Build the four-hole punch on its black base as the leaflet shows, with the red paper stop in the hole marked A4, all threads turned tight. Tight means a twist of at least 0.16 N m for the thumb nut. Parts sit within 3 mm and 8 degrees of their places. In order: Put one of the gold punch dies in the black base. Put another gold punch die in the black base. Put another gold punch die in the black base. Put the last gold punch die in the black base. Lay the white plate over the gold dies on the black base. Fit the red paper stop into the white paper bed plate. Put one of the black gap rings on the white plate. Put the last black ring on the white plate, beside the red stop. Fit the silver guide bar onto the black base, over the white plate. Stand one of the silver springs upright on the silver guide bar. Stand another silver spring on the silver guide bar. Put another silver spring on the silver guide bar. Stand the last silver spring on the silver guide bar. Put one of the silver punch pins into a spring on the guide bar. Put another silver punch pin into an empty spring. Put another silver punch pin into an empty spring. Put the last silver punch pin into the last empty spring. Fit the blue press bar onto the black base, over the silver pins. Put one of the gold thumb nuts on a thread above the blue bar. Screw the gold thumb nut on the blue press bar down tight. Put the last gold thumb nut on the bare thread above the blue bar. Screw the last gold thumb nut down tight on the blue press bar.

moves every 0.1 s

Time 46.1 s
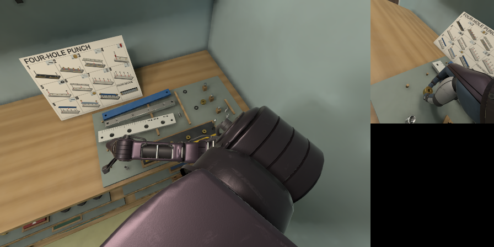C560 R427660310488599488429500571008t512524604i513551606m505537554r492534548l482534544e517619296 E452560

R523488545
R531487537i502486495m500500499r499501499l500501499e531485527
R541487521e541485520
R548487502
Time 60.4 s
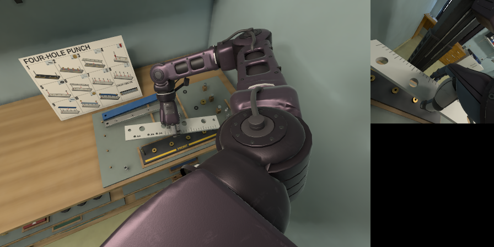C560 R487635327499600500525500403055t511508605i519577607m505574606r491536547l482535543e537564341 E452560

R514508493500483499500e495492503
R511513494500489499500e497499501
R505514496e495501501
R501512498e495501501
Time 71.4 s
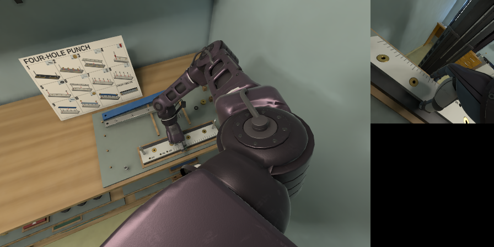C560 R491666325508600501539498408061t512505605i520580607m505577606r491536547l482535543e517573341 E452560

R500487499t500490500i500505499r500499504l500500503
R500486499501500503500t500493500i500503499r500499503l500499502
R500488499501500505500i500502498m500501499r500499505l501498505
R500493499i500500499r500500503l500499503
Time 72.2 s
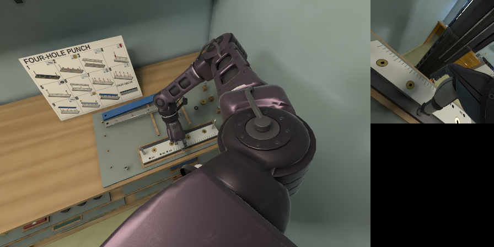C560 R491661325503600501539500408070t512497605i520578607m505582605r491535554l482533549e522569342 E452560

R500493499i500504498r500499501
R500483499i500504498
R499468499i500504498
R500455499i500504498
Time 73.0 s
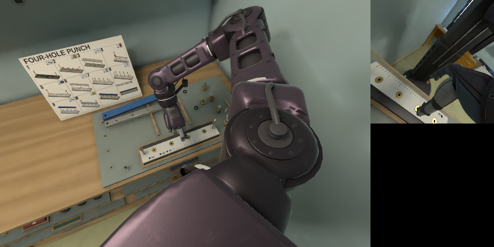C560 R491636325503600502539501408071t512497605i520579607m505582605r491534555l482533550e531555344 E452560

R500481499i500504498e502485501
R499492499i500504498e499492501
Ri500504498e500499500
Ri500503498
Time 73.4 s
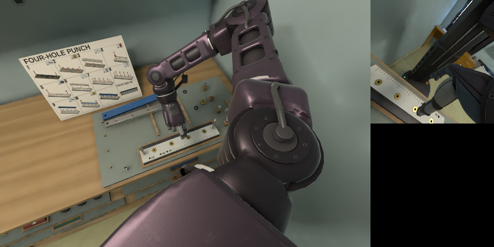C560 R491631325503600501539500408071t512497605i520579607m505582605r491534555l482533550e532551344 E452560

Ri500503498
Ri500503498
R499500499500501500500i501504498
R496500499501502500500i501504498
R491501498502503501500i501504498e499505500
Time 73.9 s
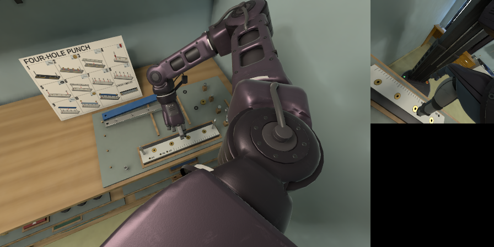C560 R490631325503600502538501407071t512497605i520579607m505582605r491534555l482533550e532552344 E452560

R487502497503505502500i500504498e500510499
R483503496503508502500i500504498e502516498
R479503496504510502500i500503498e500516498
R475503495504513503500i500503498e498517498
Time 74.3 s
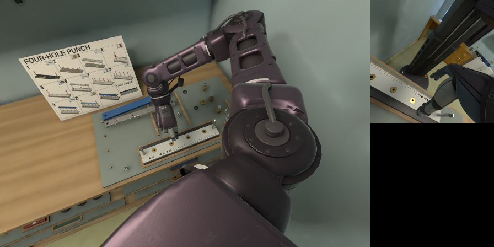C560 R483632324501600506527506404071t512497605i520579607m505582605r491534555l482533550e531557344 E452560

R473502495504515504500i500503498e500518497
R472502496504518504500i500504498e502523495
R472501497503522504500i501504498e504527493
R472500499502525504500i501504498e506526492
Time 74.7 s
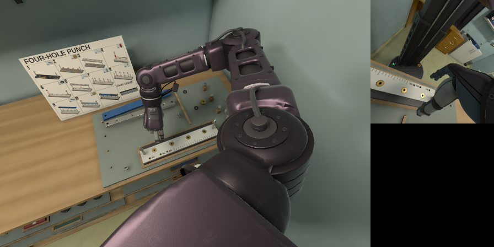C560 R472633323499599511501511401071t512497605i520579607m505582605r491534555l482533550e531565342 E452560

R473499502501528505500i501504498e508526491
R476498505500530504500i500503498e510526489
R481497508499531504500i500503498e513527487
R485497512498532503500i500503498e514525486
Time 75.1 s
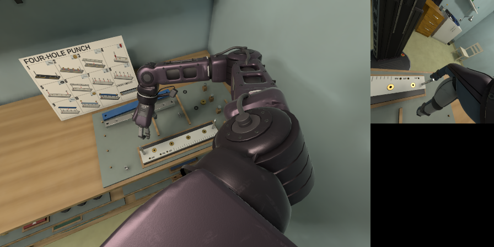C560 R463632326498599511462509408071t512497605i520579607m505582605r491534555l482533550e534575338 E452560

R490497516498533503500i500504498e516522486
R494497519497534502500i500504498e517519486
R499497521496532502500i500504498e518517485
R504498522496530502500i501504498e517515485
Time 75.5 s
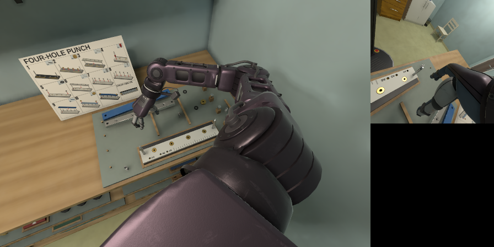C560 R462631333500600506426504433071t512497605i519579607m505582605r491534555l482533550e540584333 E452560

R507498522496528501500i501503498e517512486
R509499520497525500500i501503498e516510488
R509499518497521500500i500503498e513508489
R509499515498517500500i500504498e511506491
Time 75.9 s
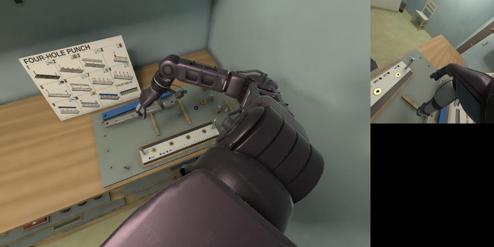C560 R465631341500600501408500461070t512497605i520579607m505582605r491534555l482533550e546588328 E452560

R507499511499513500500i500504498e509504493
R504500506500508500500i500504498e506502496
R502499502i500504498e503501498
Ri500503498e501500499
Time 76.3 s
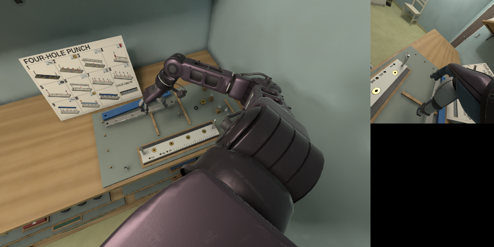C560 R467631344500600500405500470071t512497605i519579607m505582605r491534555l482533550e548589326 E452560

R500500499500500500500i501503498
Ri501503498
R499500499i501504498
R503500499500501500500t500508500i500500498m500490500
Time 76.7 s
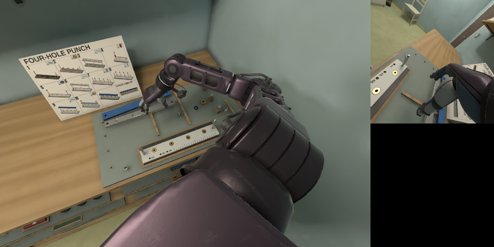C560 R467631344500600500405500470070t512497605i520579607m505581605r491534555l482533550e548589326 E452560

R514503501500505500500t500510500i500497498m500488500
R528505502499510500500t500509499m500488500
R540507503499516500500t500508499i500493499m500488500
R546507503499519500500t500509500i500489500m500495500
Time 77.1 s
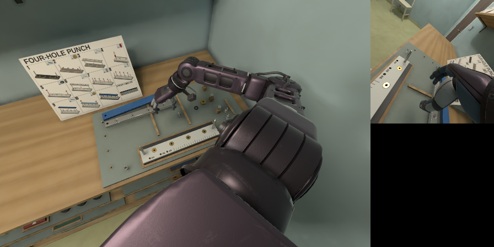C560 R479633345500600499401499485048t513509604i520573605m505566605r491534555l482533550e558585323 E452560

R548508504499520499500t500504500i500488500m500495500
R547508504498520499500t500503500i500495500e537477480
R547509505498520500500t500503500i500496500e533487473
R548510504498520500500t500504500m500499500e530497466
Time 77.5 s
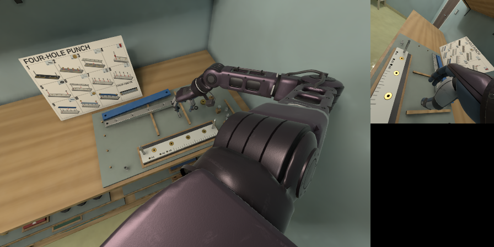C560 R497636347498600497401499512037t513514605i520564606m505563605r491534555l482533550e573576315 E452560

R550510504499521499500i500497500m500497500
R550510504499521499500i500499500m500499500
R550510505499521499500
R549510505499520500500m500501500e513515457
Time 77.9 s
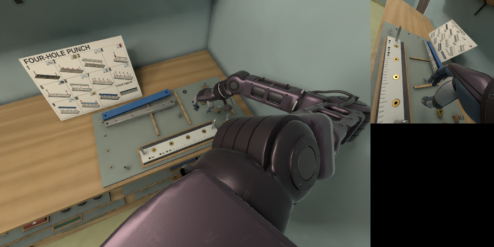C560 R516640350498600496408499539033t513517605i520562606m505562605r491534555l482533550e582577301 E452560

R549510505498521500500e508518458
R548510504498521500500e502523458
R548510504498521500500e500518464
R548510504499520500500
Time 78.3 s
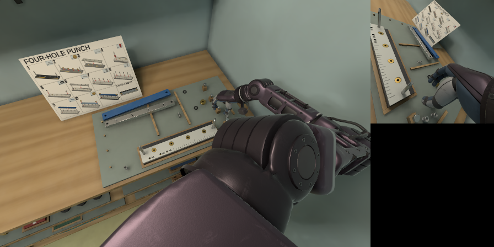C560 R533643352495600494420500560033t513517605i520562606m505562605r491534555l482533550e584584285 E452560

R548509505499520500500e499509475
R547510505499520500500e495515477
R546513504499520501500
R542519504499520501500
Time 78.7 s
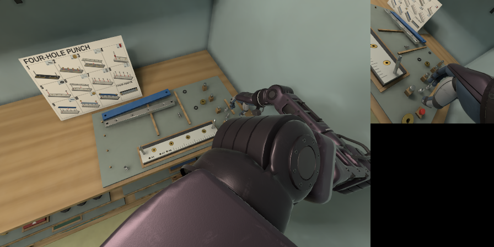C560 R554648354492600495442500582033t513517605i520562606m505562605r491534555l482533550e583589276 E452560

R533528503499520501500
R521533502500517500500
R509530501500512500500
R501521501500507499500
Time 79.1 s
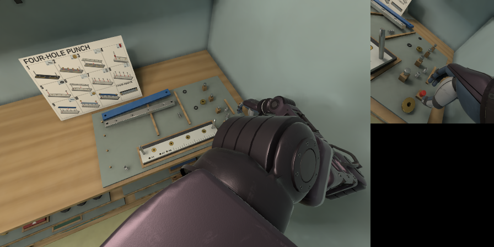C560 R562659355490599496460500592033t513517605i520562606m505562605r491534555l482533550e580594273 E452560

R498510500
hold
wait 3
R498500500
R498500501
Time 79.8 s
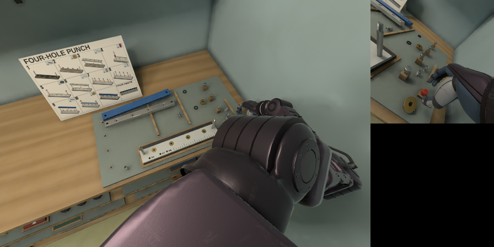C560 R562661355490599496462500592033t513517605i520562606m505562605r491534555l482533550e579595273 E452560

hold
R498499501
hold
hold
R498506500t500504500i500496500m500496500
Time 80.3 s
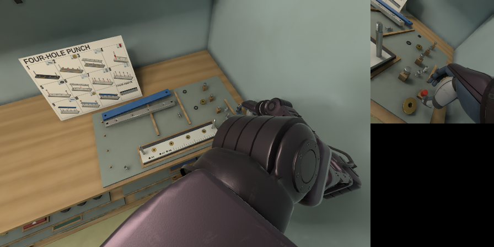C560 R562661355491599496461500592033t513517605i520562606m505562605r491534555l482533550e579596274 E452560

R498513501t500512500i500487500m500488500
R499516501t500512500m500488500
R499513501t500505500i500498500m500496500
R499508500t500506498i499496498m500497498r500500499l500500499
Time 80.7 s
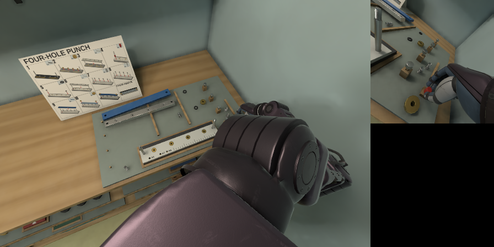C560 R562666356490599496461500592012t513527605i520552606m505552605r491534555l482533550e576598275 E452560

R498504500t500503500i500497500m500497500r500500501l500499500
R499501500t500503499i500496499m500497499r501500500
Rt501507498i500496499m500496499r500500499l500500499
R499500500t501510496i499496498r500500497l501500498
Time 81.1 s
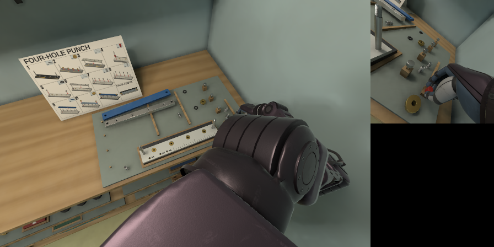C560 R562667356490599496461500592008t513528604i520549605m505550605r492534555l482532550e576598276 E452560

hold
Ri499496499m499496498r500500498l501501498
Rt500508498r500500498l501500498
Rm500495498r500500498
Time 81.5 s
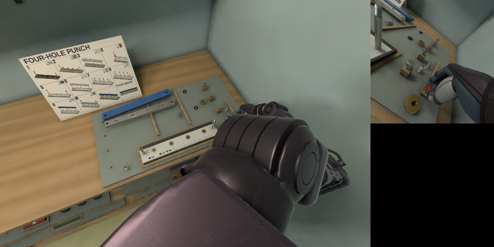C560 R562667356490599496461500592007t513530603i520549605m505550605r492534552l483533547e576598275 E452560

Rr500500498l500500498
hold
R499498500t501509497r500500498l500500498
R499491500e499492501
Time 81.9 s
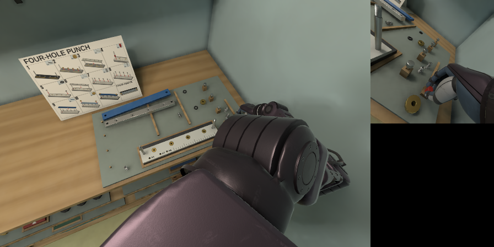C560 R562667356490599496461500592007t513529604i520548605m506550605r492534550l482533545e576598275 E452560

R499482500e499483501
R498474499r500501498l500501499e500476500
R498471499e501475500
R498473499e501476500
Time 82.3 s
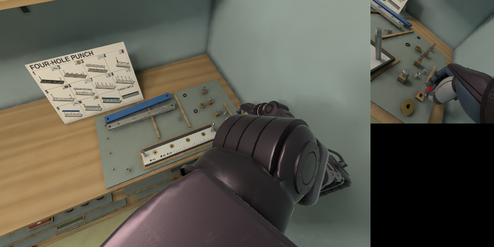C560 R562666356491599496461500592007t513529604i520549605m506550605r492534548l482534543e576598275 E452560

R499476500e500477501
R499482500e498479503
R499489500e497486503
R498496500
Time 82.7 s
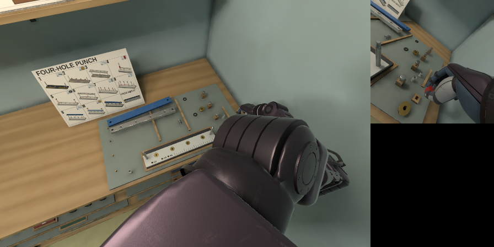C560 R562667355490599496461500592007t513529604i520549605m506550605r492535548l482534543e576599275 E452560

hold
hold
hold
hold
Re504495503
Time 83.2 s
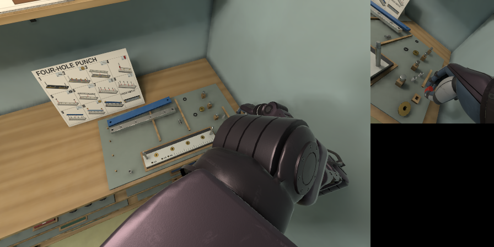C560 R562667356490599496461500592007t513529604i520549605m506550605r492535548l482534543e576599275 E452560

Re513483509
Re520472515
Re521466520
Re518467523
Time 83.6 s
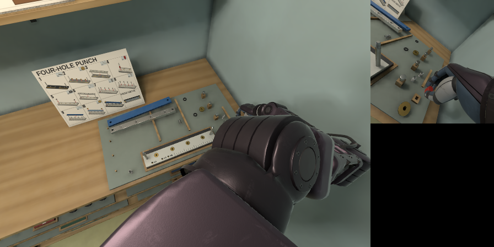C560 R562667356491599496461500592007t513529604i520549605m506550605r492535548l482534543e582590280 E452560

Re514468525
Re510472525
Re505478522
Re502483519
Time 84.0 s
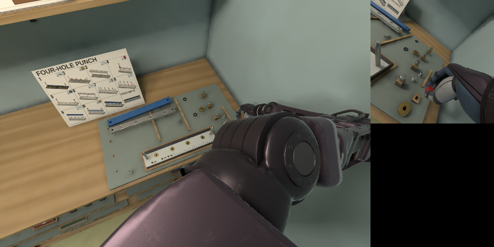C560 R562667356490599496462500592007t513529604i520549605m506550605r492535548l482534543e586578289 E452560

R495499496e502484515
R488500489500501500500e502483515
R478500479500502500500e502477518
R468500469501503501500e501480515
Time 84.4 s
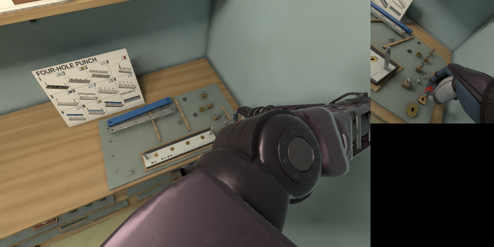C560 R557667350490599496463500593007t513529604i520549605m506550605r492535548l482534543e587570296 E452560

R463502461500505500500e501491505
R459502457499506500500
R458502455499506500500e498507499
R458501457500505500500e498512495
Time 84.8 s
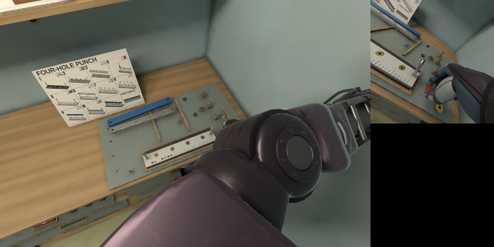C560 R542668334490599497470500595007t513529604i520549605m506550605r492535548l482534543e587568298 E452560

R458502457500506500500
R458501457500505500500
R456502458500505501500
R453502462499505501500e489538476
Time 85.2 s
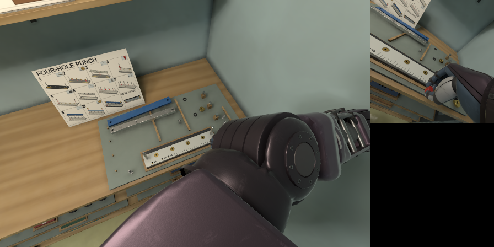C560 R526669317490599498477499597007t513529604i520549605m506550605r492535548l482534543e585578293 E452560

R449502469499506500500
R445502479500506500500
R442502487500505500500e468549480
R440502493500505500500e461549479
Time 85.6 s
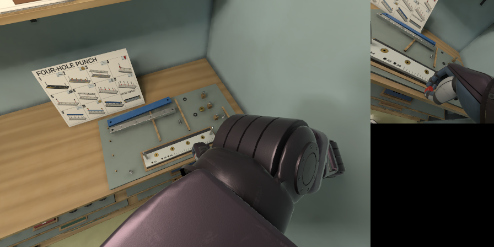C560 R505670310490599499485500599007t513529604i520549605m506550605r492535548l482534543e576596284 E452560

R439501495499505500500e455546482
R439501496500505500500e449544476
R439502496500505500500e443541465
R440502496500506500500e437536457
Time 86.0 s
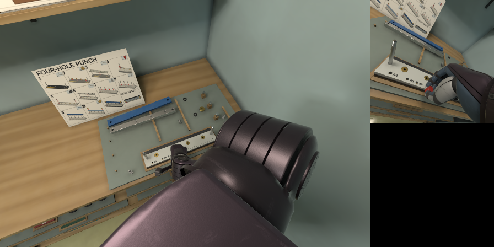C560 R482671308490599499492500600007t513529604i520549605m506550605r492535548l482534543e557614273 E452560

R441502496500506500500e435527465
R444504496500505500500t500509497i500497499r500501499l500501500
R452506497500504500500
R468509498
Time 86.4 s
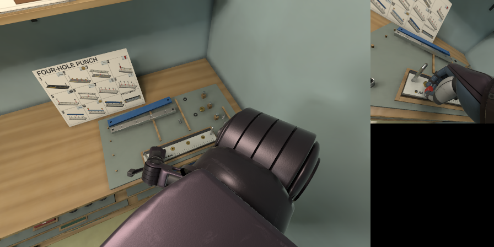C560 R462673307490600500499500600007t513530604i520549605m506550605r492535547l482535543e534622264 E452560

R482511498500502501500
R494510499
R498507499
hold
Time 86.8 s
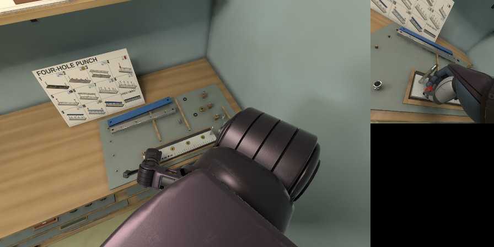C560 R459676306489599500500500600007t513530604i520549605m506550605r492535547l482535543e529623264 E452560

hold
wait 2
Rm499494497r499501500
R501501499
hold
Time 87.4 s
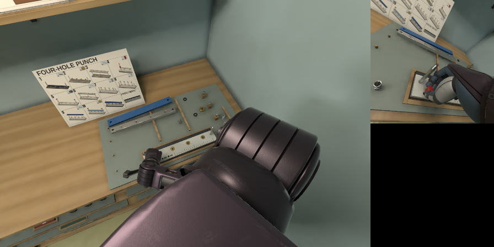C560 R459676306489599500500500600007t513530604i520549605m505549604r491536547l482535543e529623264 E452560

hold
Rt500506498i499499499m500496498
Rt500505499i499499500m500496499
Rr500500501
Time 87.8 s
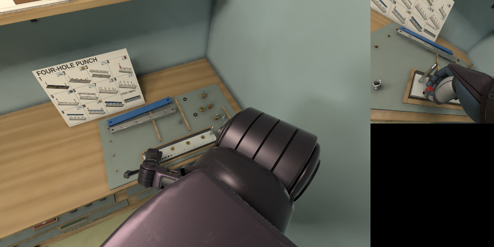C560 R459676306489599500500500600007t513529604i520549605m505550604r491536547l482535543e529623264 E452560

hold
R499502500t500506498m500496498
R498504500
R498505500
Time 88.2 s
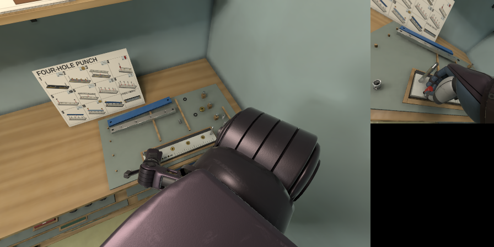C560 R459677306489599500500500600008t513529604i520549606m505550605r491536548l482535543e529623264 E452560

R499505499
R499505499
R499505499
R499505500
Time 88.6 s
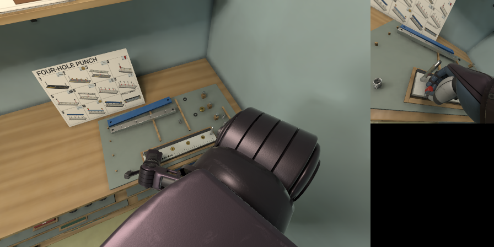C560 R459679306489599500500500600008t513529604i520549606m505550605r491536548l482535543e529623264 E452560

R499505500
hold
hold
Rt500505498
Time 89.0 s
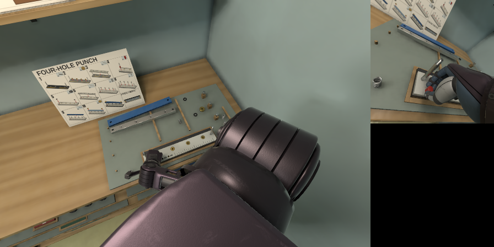C560 R459680306489599500500500600008t513529604i520549605m505549605r491536548l482535543e528623265 E452560

R500499500t500502499m500498499
R500498500t500499500i500501500m500501500
R499496499t500498500i500503500m500503500
R499487499501500499500t500496500i500505500m500505500
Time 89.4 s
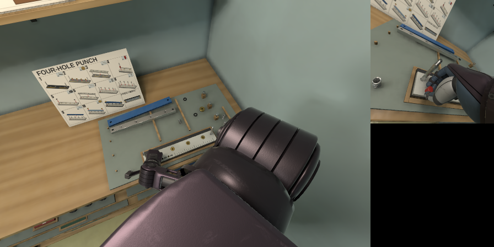C560 R459680306489599500500500600010t513528604i520550605m505551605r491536548l482535543e529623264 E452560

R499476499t500494500i500507500m500506500r500499502l500499502
R499464499500500497500r500499504l500499503e495500484
R499459499500500496500r500500503e488499476
R498464499500500496500i500501500r500499504l501498503e484498473
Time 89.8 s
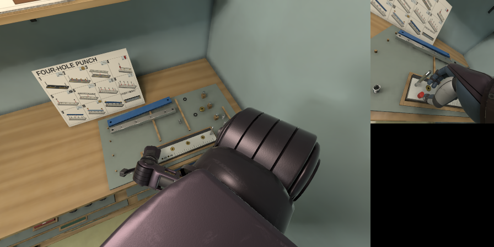C560 R459667306492600500500500600022t513522604i520557605m505557605r491535551l481534546e527623259 E452560

R498475499500500497500r500498503l501499503e485497477
R499488500r500499503e489498485
hold
Rr500500502l500500501
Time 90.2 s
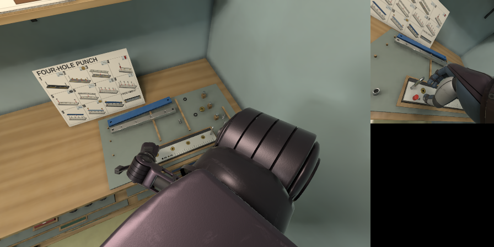C560 R459661306495600500500500600023t513522604i520557605m505557605r491534554l482533549e523622253 E452560

Rl500500501
hold
R499495499e497499495
R499488499e492498488
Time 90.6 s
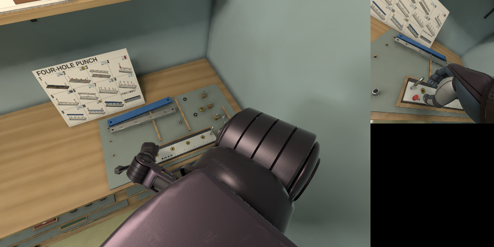C560 R459660306495600500500500600023t513522604i520557605m505557605r491534556l482533550e523622253 E452560

R499485500e490497485
R499490500
hold
hold
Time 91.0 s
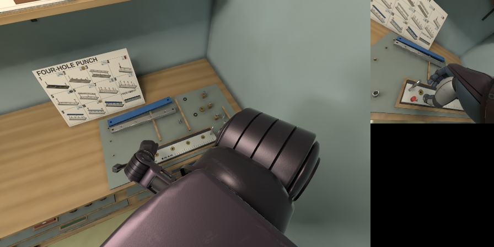C560 R459656307495600500500500600023t513522604i520557605m505557605r491534556l482533550e520621249 E452560

hold
R500500501501500500500
R501500506504501500500
R505499518509503502500
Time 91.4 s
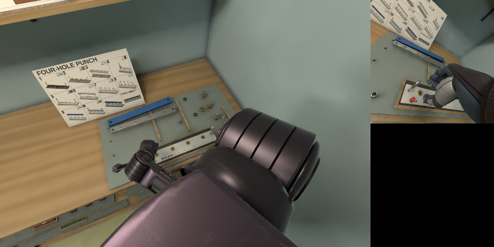C560 R459656307495600501500499600023t513522604i520557605m505557605r491534556l482533550e521621249 E452560

R508497531516504504500
R512494544522504506500
R513489554528502509500
R513482560532499511500
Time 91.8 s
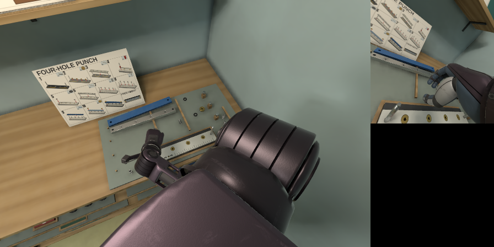C560 R463654324488595529506472596023t513522604i520557605m505557605r491534556l482533550e527622255 E452560

R510476560534492513500
R506471557534485513500e534497534
R502471548530477512500e535493537
R498476539525470509500e536489539
